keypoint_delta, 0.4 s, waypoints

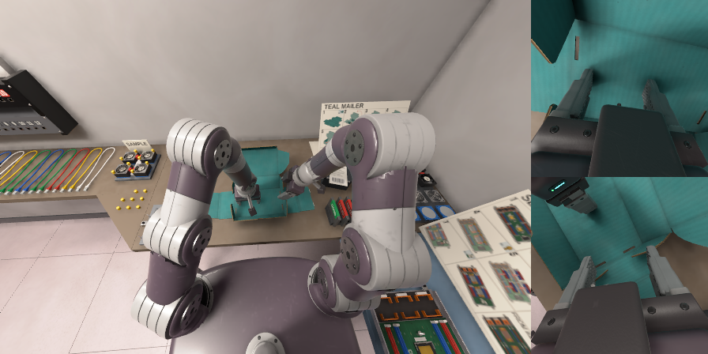R 73 594 408, -39 88 27, 20 -20 96, 71. L -73 679 397, -2 98 20, 99 0 10, 70. Base. Head -5 52. Camera 1546, 0 79 62, 100 0 0

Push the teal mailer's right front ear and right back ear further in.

R491488501560520451502512499 L499507501505499500496499498 B500500500
